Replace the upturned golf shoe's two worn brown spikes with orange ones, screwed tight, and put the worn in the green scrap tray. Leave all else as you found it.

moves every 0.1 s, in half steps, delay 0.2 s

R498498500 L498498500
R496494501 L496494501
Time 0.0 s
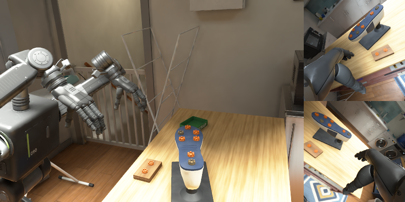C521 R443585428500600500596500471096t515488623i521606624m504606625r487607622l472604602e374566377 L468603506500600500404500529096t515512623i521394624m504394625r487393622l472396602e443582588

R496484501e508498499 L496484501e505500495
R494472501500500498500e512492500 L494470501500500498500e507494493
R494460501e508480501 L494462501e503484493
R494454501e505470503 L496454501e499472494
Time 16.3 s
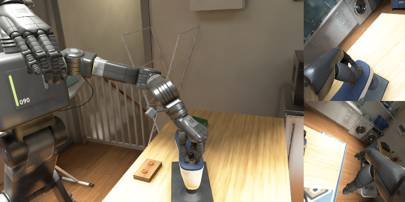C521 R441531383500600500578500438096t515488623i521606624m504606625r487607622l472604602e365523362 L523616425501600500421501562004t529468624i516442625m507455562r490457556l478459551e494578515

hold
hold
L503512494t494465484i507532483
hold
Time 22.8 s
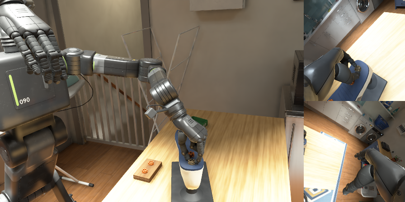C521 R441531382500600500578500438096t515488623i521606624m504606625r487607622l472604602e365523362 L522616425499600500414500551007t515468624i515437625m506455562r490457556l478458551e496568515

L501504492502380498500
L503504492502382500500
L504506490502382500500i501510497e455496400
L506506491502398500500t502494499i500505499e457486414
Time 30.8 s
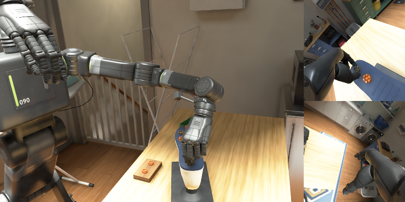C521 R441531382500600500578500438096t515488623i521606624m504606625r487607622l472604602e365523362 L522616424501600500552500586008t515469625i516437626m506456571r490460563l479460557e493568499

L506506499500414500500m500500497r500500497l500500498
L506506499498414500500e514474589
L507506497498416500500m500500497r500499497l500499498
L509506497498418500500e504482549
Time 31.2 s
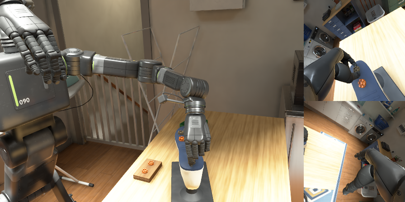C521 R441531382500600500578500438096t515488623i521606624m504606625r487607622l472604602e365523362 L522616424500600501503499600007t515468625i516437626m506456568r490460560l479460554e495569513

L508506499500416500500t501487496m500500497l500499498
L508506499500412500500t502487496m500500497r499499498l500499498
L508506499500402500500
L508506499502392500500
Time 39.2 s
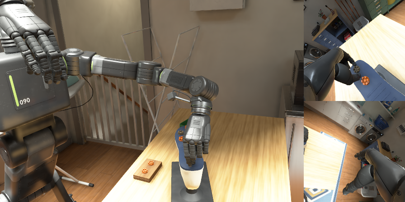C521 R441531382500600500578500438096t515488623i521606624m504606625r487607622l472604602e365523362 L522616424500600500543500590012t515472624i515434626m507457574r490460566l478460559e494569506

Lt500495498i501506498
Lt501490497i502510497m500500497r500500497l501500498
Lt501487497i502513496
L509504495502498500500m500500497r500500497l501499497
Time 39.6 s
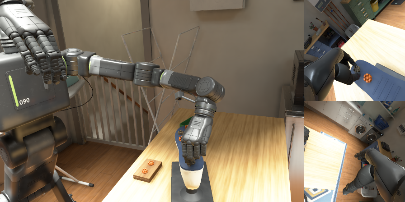C521 R441531382500600500578500438096t515488623i521606624m504606625r487607622l472604602e365523362 L522616424501600499556500583009t515470624i515436625m507457574r490460566l478460559e492568498

L509504495502486500500m500500497r500500497
L507504497500468500500m500500497l500500498
L506506499500442500500m500500497r500500497l500500498
L506504499500420500500m500500497l500500498
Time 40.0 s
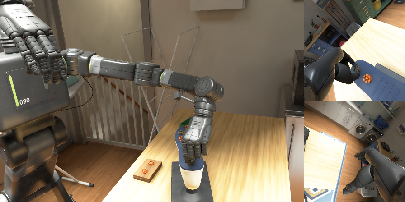C521 R441531382500600500578500438096t515488623i521606624m504606625r487607622l472604602e365523362 L522616424501600500551500586007t515469624i515437625m507456569r490460562l479460556e493568499

L504504499500412502500m500500497r500499497l500499498
L504504499498412502500e513472585
L504506499498414500500m500500497r500499498l500499498e508476566
L504506499500416500500
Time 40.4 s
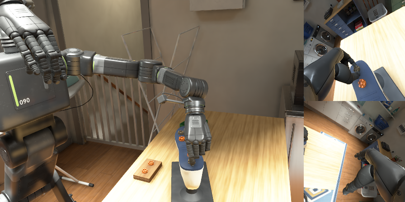C521 R441531382500600500578500438096t515488623i521606624m504606625r487607622l472604602e365523362 L522616424500600501500499600007t515468624i515437625m507456566r490459558l478459553e496569514

L504504499500416500500
L504504499500412500500m500499499r500499499l500500499
L504506499500404500500
L505506497502394500500
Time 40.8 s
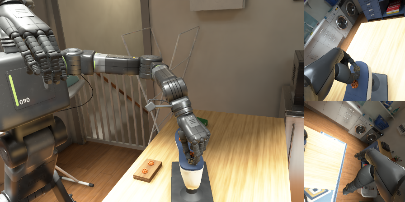C521 R441531382500600500578500438096t515488623i521606624m504606625r487607622l472604602e365523362 L522616424500600500444500583007t515468624i515437625m507456563r490459557l478458552e496566520

L505506497502384500500t501490497r500499499e492498436
L505504497502382498500
L505504497502382498500
L507504497504382501500e470498408
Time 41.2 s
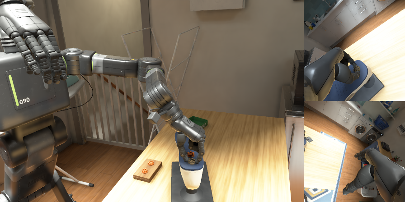C521 R441531382500600500578500438096t515488623i521606624m504606625r487607622l472604602e365523362 L522616424499600499403500522007t516468624i515437625m507455563r490458556l478458551e495567510

L507504497504382501500
L505504495504386501500t500492498i501508498
L505506493502410500500t500497500i500502500
L505506493502442500500t501500500i500499500
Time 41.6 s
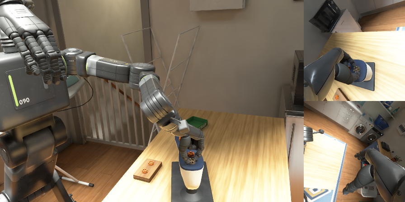C521 R441531382500600500578500438096t515488623i521606624m504606625r487607622l472604602e365523362 L522616424500600499417499444008t515470624i515438625m507455563r490457556l478458551e489567488

L505506495502488500500t501501500i500498500
L505504497500526500500t501501500i500498500
L506504499500562500500t501502500i500498500e556500590
L506502499500588500500
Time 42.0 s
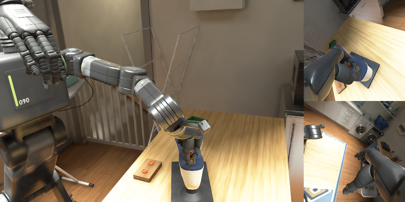C521 R441531382500600500578500438096t515488623i521606624m504606625r487607622l472604602e365523362 L522616424500600500437500422011t515471624i515435625m507455563r490457556l478458551e480567475

L504504499502606500500t500502500m500501503r500501502l500501501
L502504498500614502500e552488630
L502504498500618502500l500500501
L502502498500618502500m500500504r500500502l501502502
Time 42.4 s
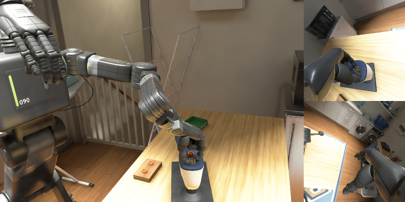C521 R441531382500600500578500438096t515488623i521606624m504606625r487607622l472604602e365523362 L522616424501600501403501475014t516473624i515433625m507456564r490458557l478459551e490567491

L503504496500618502500i500499500m499500505r500503503l501501505
L505502497498614502500m499500503r500501506l501500504e513490595
L505502497498604500500m500500502l501500503e510476577
L505502495498594500500m500500502l500500502
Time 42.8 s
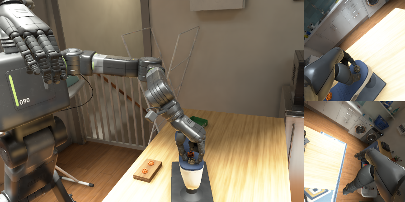C521 R441531382500600500578500438096t515488623i521606624m504606625r487607622l472604602e365523362 L522616424500600501416499554014t515473624i515432626m506457569r490460560l478461555e496567512

L505502495498586502500r500500502
L507500495498584502500t500501500m500500502r500500502l500500502
L509502495500584502500m500500502
L507504495500586502500m500500502
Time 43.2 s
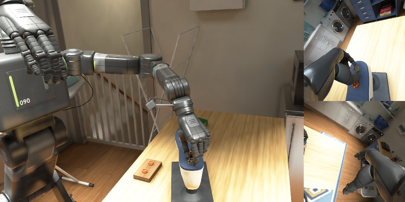C521 R441531382500600500578500438096t515488623i521606624m504606625r487607622l472604602e365523362 L522616425500600501466500594014t515473624i515432626m506457571r490460564l478460558e497565520

L509502495500590500500m500500502
L509504493498590500500t500497500i500504500
L509504491498574500500t500495500i500505500
L509506491500556500500i500506500
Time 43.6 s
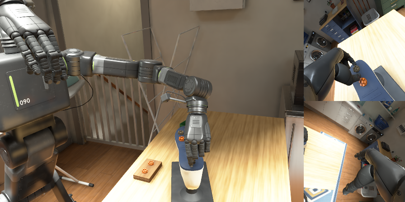C521 R441531382500600500578500438096t515488623i521606624m504606625r487607622l472604602e365523362 L522616425500600500526500597015t515474624i515432626m507457573r490460566l478460559e495569512

L509504493500530498500t499496500i500506500
Lt500497499i501504499
Lt500492497i501508497m500500498r500500499l500500499
Lt500487496i502512496m500500497r500500497l501500497
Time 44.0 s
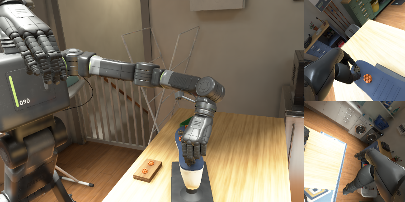C521 R441531382500600500578500438096t515488623i521606624m504606625r487607622l472604602e365523362 L522616424500600499556500583010t516471625i515436626m507457574r490460566l478460559e492568498

L511504496i502513496m500500497
L511504496502490500500t500490498i502511497m500500497r500500497l501499498
L509504495502474500500t500495499i501507498m500500497r500500497l500500498
L509504497500450500500t500496499i500505499m500500497l500500498
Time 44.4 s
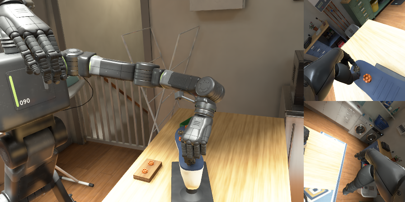C521 R441531382500600500578500438096t515488623i521606624m504606625r487607622l472604602e365523362 L522616424500600500556500583008t516470624i516437625m507457571r490460563l479460556e492568498

L506504499500424500500m500500497r500500497l500500498
L506504501500412500500t500494498i500506498r499499498e518484614
L504504499498412500500t501493498i501508497m500499498l500499499
L504504499498414500500t501493498i501510497m500499498r500499498l500499498
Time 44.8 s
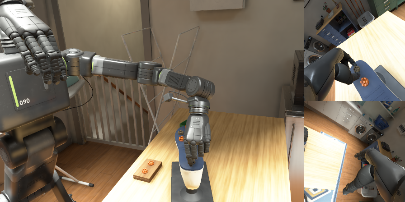C521 R441531382500600500578500438096t515488623i521606624m504606625r487607622l472604602e365523362 L522616424500600501519499598009t515470624i515436626m507457567r491460559l479460554e495570509

L504504499498416500500t502492498i502512497m500499498r500499498e504488551
L504504499500416500500t502490498i502513497m500499498l500499498
L506504499500414500500t502490497i502514496r500499499
L504504499500404500500m500500499r500499499
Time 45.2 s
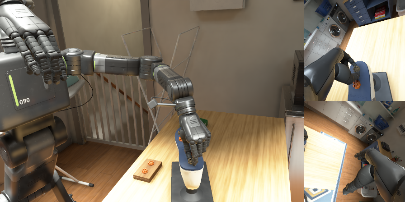C521 R441531382500600500578500438096t515488623i521606624m504606625r487607622l472604602e365523362 L522616424500600500461500592008t515469624i515436625m507455565r490458557l478459552e496567520

L504504499502394500500m500500499e499490467
L505504497502388500500
L507504497502384498500
L504504499502380498500
